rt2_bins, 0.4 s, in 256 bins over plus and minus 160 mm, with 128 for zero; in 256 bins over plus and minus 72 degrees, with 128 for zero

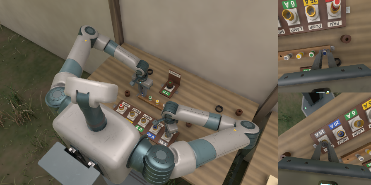R 382 -129 66, 0 0 -100, 64 77 0, 24. L 542 151 49, 0 -1 -100, 0 100 -1, 20. Base. Camera -150 -356 1292, 45 35 -82, 56 -83 -4

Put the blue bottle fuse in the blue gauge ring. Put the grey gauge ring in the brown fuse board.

0 128 128 124 128 128 128 180 128 128 128 128 128 128 255 128 128 128
